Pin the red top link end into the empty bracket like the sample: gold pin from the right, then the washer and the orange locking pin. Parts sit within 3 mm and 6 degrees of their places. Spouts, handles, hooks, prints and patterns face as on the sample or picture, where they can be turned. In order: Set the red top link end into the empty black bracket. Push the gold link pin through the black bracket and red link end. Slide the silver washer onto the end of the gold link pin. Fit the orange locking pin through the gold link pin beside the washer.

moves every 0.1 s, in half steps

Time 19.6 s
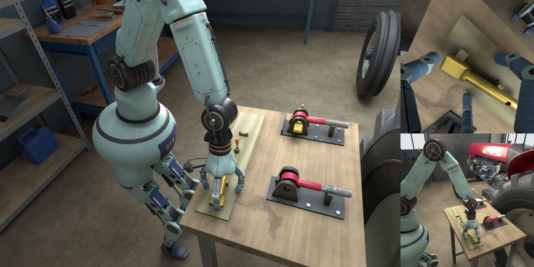C540 R499661367495598480523521595092t500446647i546527646m454527647e475524415

Rt500512500i489494500m510494500
Rt500511500i489494500m510494500
Rt500499499i490494500m510494500
Ri490494500m510494500
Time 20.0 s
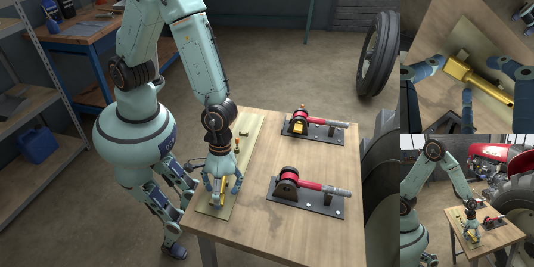C540 R499661367495598479523521595069t500452647i534520647m465520647e475524415

Ri490494500m510494500
Ri490494500m511494500
Ri490494500m511494500
Ri490494500m511494500
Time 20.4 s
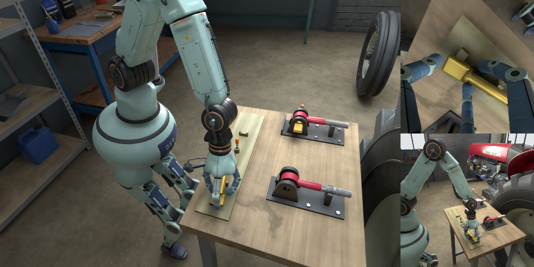C540 R499661367495598480523521595051t500450646i522513647m478513647e475524415

Ri490494500m511494500
Rt500509500i493496497m507496497
Rt500505501i496498500m504497500
Rt500512500i500500501m500500499
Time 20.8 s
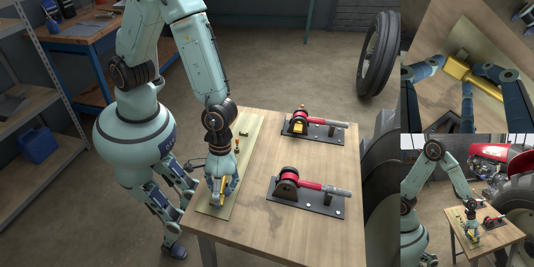C540 R499661367495598479523521595040t500454647i516509646m484510647e475524415

Rt500509499i489493495m512493494
Rt500519495i476486484m524485484
Rt500527491i468480474m532480474
Ri470481476m531481476
Ri471482477
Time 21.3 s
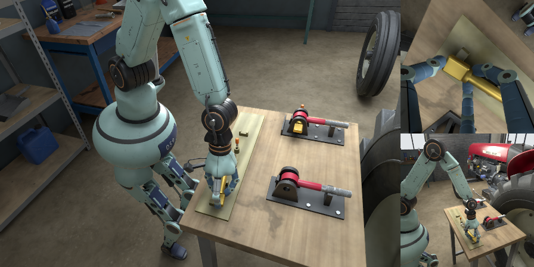C540 R499661367495598479523521595035t500456646i513509646m486509646e475524415

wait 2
R500492500
R500482500
R505470496
R511464488500502500500
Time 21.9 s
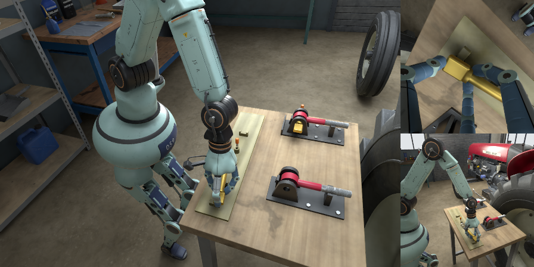C540 R499658366495598479523521595035t500456646i513509646m486509646e473523417

R524470473500506500500
R537482457502508499500
R549492443502510499500
R559496432500512500500
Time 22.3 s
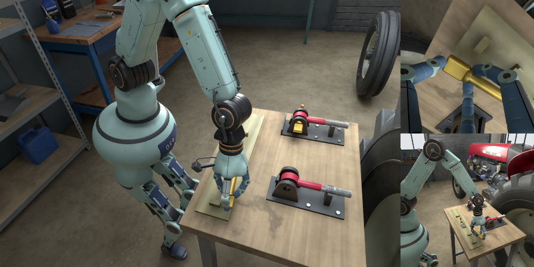C540 R507654358494598480528521594035t500456646i513509646m486509646e475525414

R564498426500512500500
R565498427499512498500
R568498438499510498500
R571498451499506498500
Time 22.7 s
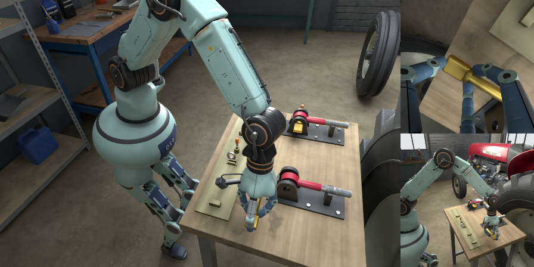C540 R519654344492598481536521591035t500456646i513509646m486509646e483536406

R565498469
R555498482
R539498491
R523500494
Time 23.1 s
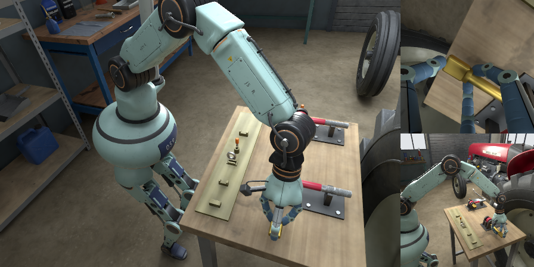C540 R533654337492598480537521590035t500456646i513509646m486509646e489543403

R510498497
hold
hold
Ri472481476m529482477
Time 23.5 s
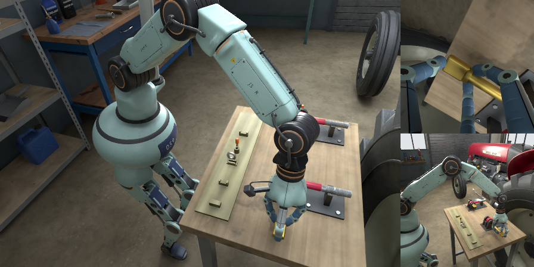C540 R534654337493598480537521590035t500456646i513509646m486509646e489544402

R498498501500502500500
R497496505500506500500
R494496512500510500500
R495496517499510498500
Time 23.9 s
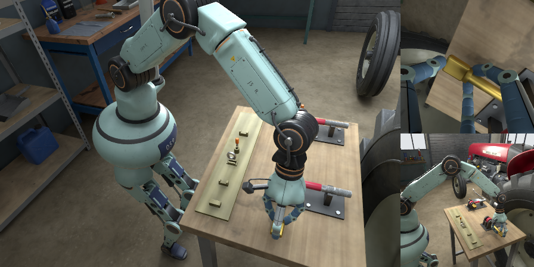C540 R534654338492598480542522588035t500456646i513509646m486509646e489543403

R498496520500510497500
R504496517
R507498518
R507498515
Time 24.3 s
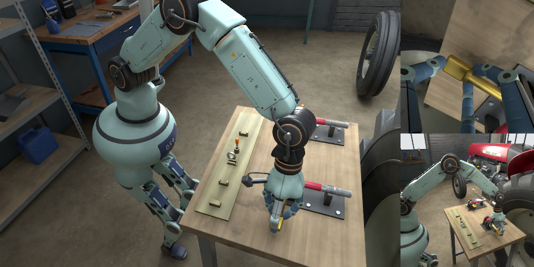C540 R534654342492598480545521587035t500456646i514509646m487509646e489542405

R507496512
R506498511500498500500
R506498508500496500500
R505498506
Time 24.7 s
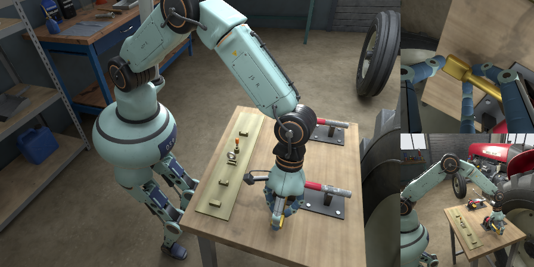C540 R535654343492598480543522587035t500455646i514508646m487508646e490541406

Rt500528492i472482478m529483479
R502496506
hold
R504496505501498502500
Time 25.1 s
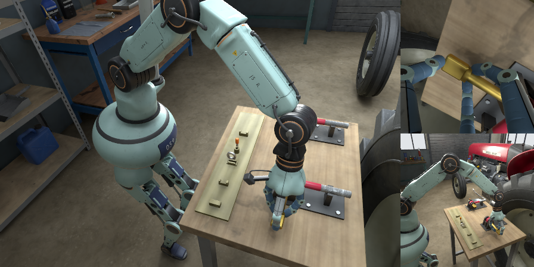C540 R536654344492598480543522588035t500455646i514507646m487508646e490541406

R506496501501490502500
R509498495500484500500
R511498494502482499500
R512498496502482499500
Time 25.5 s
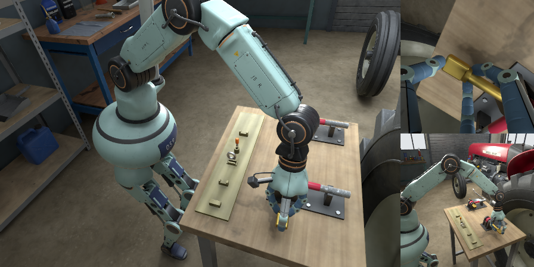C540 R538654343494598480533521592035t500455646i514508646m487508646e490542406

R507498497500488500500
R503496500
R498496504499508498500
R492496506499516498500
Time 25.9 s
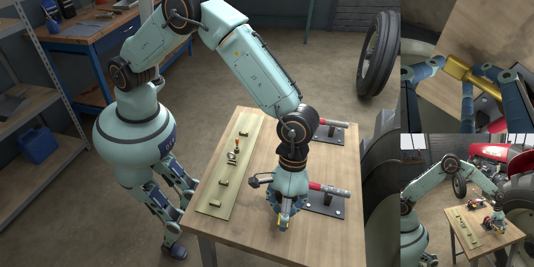C540 R538654343494598479534522592035t500455646i514508646m487508646e490542406

R489498509500516500500
R492498509502512499500
R497498505502508499500
hold
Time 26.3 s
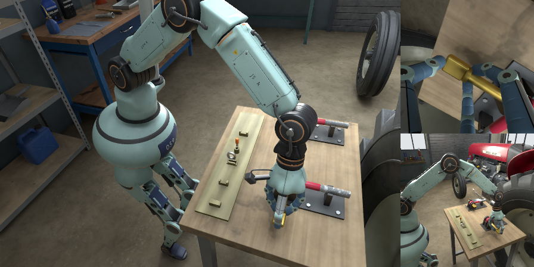C540 R536654345493598480541521589035t500455646i514508646m487509646e490541406

hold
R504496505499496498500
R508496509499492496500
R509498518
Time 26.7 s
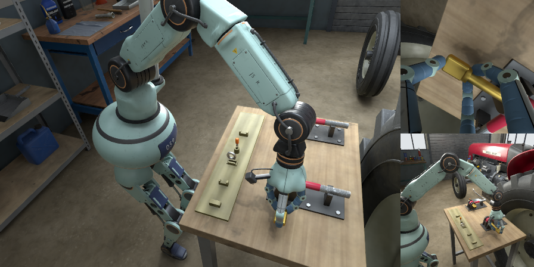C540 R538654346495598479539521590035t500455646i514508646m487508646e490540407

R512498524
R513498528500498500500
R512498531
R510498528
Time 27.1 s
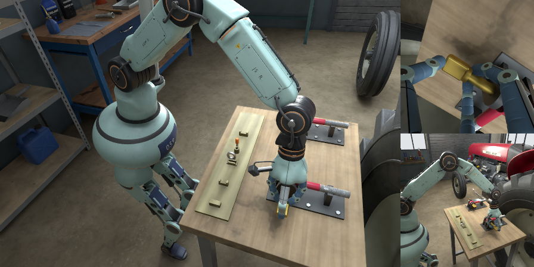C540 R540654352495598479538521590035t500455646i514508646m487508646e491539410

R508498522
R504498515
hold
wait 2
R499498498t500515498i485490491m516490491
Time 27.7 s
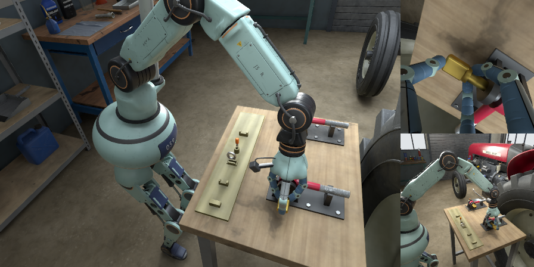C540 R541654354495598479538521590035t500455646i514508646m487508646e491539412

Rt500499500i499500500m501500500
R497498497t500498500i502501500m498501500
Rt500496500i503502500m497502500
R498500494502500499500t500490500i514508499m486508499
